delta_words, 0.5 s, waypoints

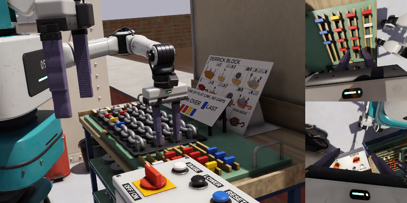R -143 126 572, 0 100 0, 7 0 100, 128. L 20 360 984, 0 100 0, -91 0 -41, 48. Base. Camera 454, -2 24 97, 100 8 0

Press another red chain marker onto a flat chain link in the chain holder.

R right 0 L right 2 down 13 near 5 tipaway 0 B500500500
